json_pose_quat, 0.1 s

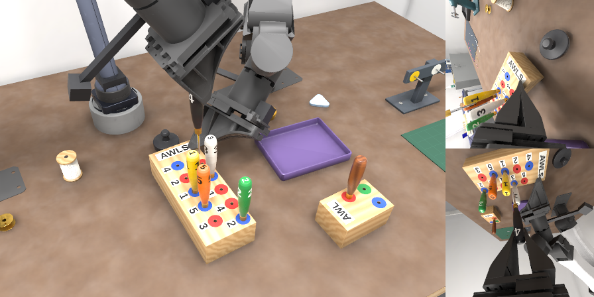R 268 33 210, 2 57 -82, -100 5 1, 17. L 194 60 55, 19 -71 -68, -25 63 -73, 0. Camera 632 -168 504, -61 40 -69, 54 84 0
{"right": {"position": [0.268, 0.033, 0.210], "rotation": [0.213, -0.657, 0.691, 0.213], "gripper": 0.017}, "left": {"position": [0.194, 0.060, 0.055], "rotation": [0.036, -0.155, 0.903, -0.399], "gripper": 0.000}}

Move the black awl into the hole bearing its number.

{"right": {"position": [0.234, 0.025, 0.201], "rotation": [0.213, -0.658, 0.690, 0.216], "gripper": 0.007}}
